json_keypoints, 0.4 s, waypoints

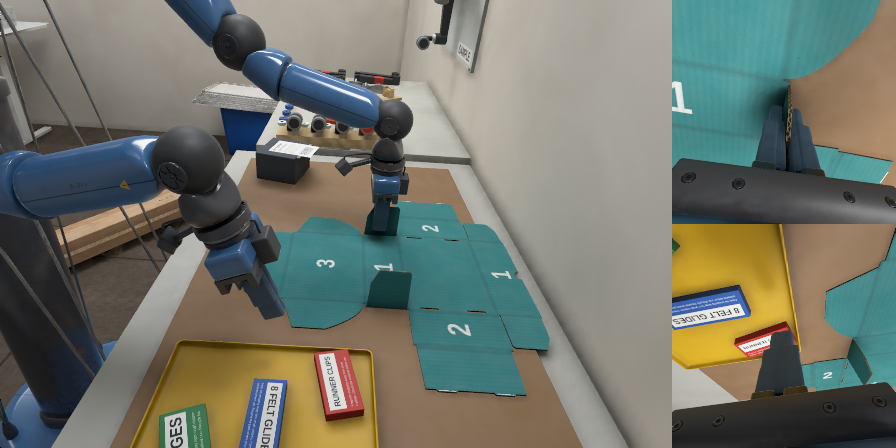R 454 -269 113, 38 0 -93, 0 100 0, 0. L 627 77 43, 0 0 -100, 1 100 0, 7. Base. Camera 530 -688 512, 1 85 -53, 100 3 5
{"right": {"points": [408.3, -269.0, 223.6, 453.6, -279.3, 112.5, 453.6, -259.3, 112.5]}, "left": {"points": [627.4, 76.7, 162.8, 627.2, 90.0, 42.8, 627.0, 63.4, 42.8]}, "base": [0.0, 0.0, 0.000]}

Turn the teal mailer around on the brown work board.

{"right": {"points": [408.3, -268.9, 223.5, 453.6, -279.8, 112.4, 453.5, -258.6, 112.4]}, "left": {"points": [646.5, 157.3, 164.7, 650.1, 166.2, 44.6, 642.0, 147.9, 44.7]}, "base": [-0.1, 0.1, 0.000]}
